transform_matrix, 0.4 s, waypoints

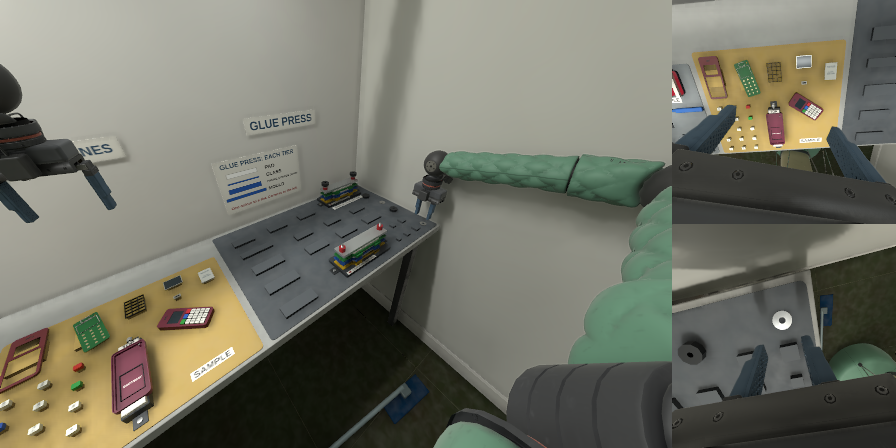R 706 -647 58, 0 1 -100, -96 -30 0, 42. L 677 298 322, 0 0 -100, 0 -100 0, 110. Base. Camera 142 -36 552, 75 -31 -59, -38 -92 0
right matrix: 0.295 -0.955 0.001 0.706 -0.955 -0.295 0.008 -0.647 -0.007 -0.003 -1.000 0.058; gripper: 0.042
left matrix: 1.000 0.000 -0.002 0.677 0.000 -1.000 0.003 0.298 -0.002 -0.003 -1.000 0.322; gripper: 0.110
base: 0.000 0.000 0.000

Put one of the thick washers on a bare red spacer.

right matrix: 0.297 -0.955 0.000 0.710 -0.955 -0.297 0.002 -0.664 -0.002 -0.001 -1.000 0.048
left matrix: 1.000 0.000 -0.001 0.677 0.000 -1.000 0.001 0.299 -0.001 -0.001 -1.000 0.322
